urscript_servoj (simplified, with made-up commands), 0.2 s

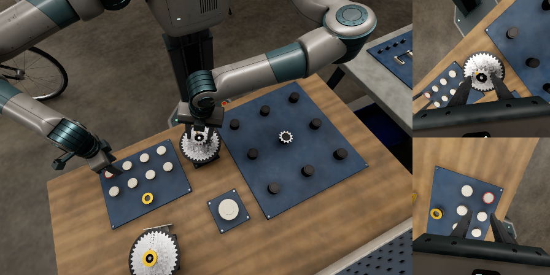R joints 75 79 -95 119 -103 74 118, 445 -459 75, 0 1 -100, -97 -26 0, 53. L joints 89 4 -99 101 -91 74 -108, 477 -132 148, -5 -11 -99, 42 90 -12, 58. Torso joints 812. Base. Camera 797 -178 799, -42 9 -90, 33 94 -6
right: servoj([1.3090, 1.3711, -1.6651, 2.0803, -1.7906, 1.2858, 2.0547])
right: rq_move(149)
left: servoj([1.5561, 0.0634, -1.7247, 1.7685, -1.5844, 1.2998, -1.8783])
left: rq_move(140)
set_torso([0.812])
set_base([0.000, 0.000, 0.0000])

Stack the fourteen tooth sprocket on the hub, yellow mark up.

right: servoj([1.2680, 1.4191, -1.6715, 2.0038, -1.7916, 1.2234, 1.9393])
left: servoj([1.5560, 0.0643, -1.7248, 1.7687, -1.5841, 1.3001, -1.8789])
left: rq_move(160)
set_base([0.000, 0.000, -0.0001])
